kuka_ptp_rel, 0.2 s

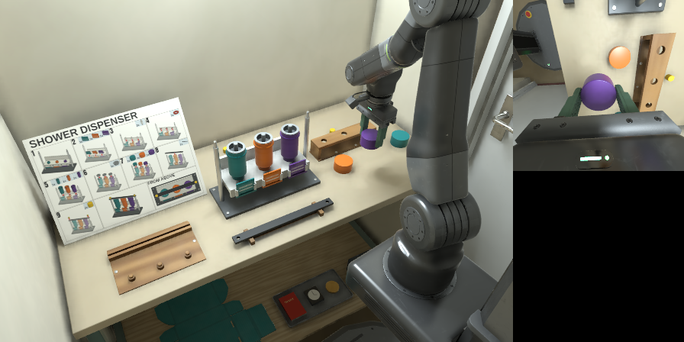R joints 17 27 104 0 49 78, 415 -175 153, 0 0 -100, 100 -8 0, 58. Torso joints 511. Base. Camera -230 614 907, 63 -39 -67, -54 -84 -3

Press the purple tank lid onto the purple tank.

PTP_REL {A1 -5.67, A2 -2.78, A3 -3.04, A4 -0.01, A5 5.82, A6 5.69}
GRIP(48.0)
